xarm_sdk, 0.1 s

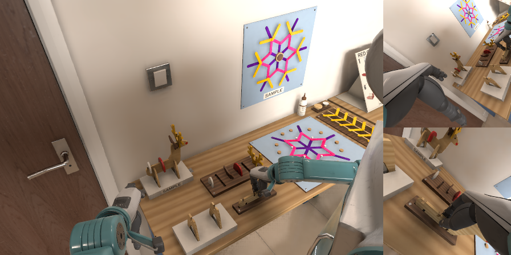R 377 -216 46, 0 0 -100, 91 -42 0, 3, tips 15 37 126, 21 54 127, 4 55 126. L 496 197 287, 17 -19 -97, -62 74 -26, 96, tips 15 12 123, 21 -106 124, 4 -106 125. Base. Camera 131 407 833, 52 -61 -60, -80 -60 -7
right.set_servo_cartesian([377.2, -216.2, 46.2, 180.0, -0.1, 65.2])
right.set_gripper_position(24)
right.move_thumb(14.7, 36.9, 125.7)
right.move_index(20.8, 54.1, 126.6)
right.move_middle(4.0, 55.1, 125.9)
left.set_servo_cartesian([496.4, 197.1, 286.8, -165.1, 0.2, -139.6])
left.set_gripper_position(850)
left.move_thumb(15.2, 12.0, 123.1)
left.move_index(21.2, -105.7, 124.2)
left.move_middle(4.1, -106.2, 125.3)
base.move(0.0, 0.0, 0.0)

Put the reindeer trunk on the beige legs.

right.set_servo_cartesian([377.1, -216.1, 45.2, 180.0, -0.1, 65.2])
right.set_gripper_position(0)
right.move_thumb(16.8, 52.9, 119.1)
right.move_index(20.8, 45.1, 122.2)
right.move_middle(4.6, 51.8, 123.8)
base.move(-0.1, 0.1, 0.0)
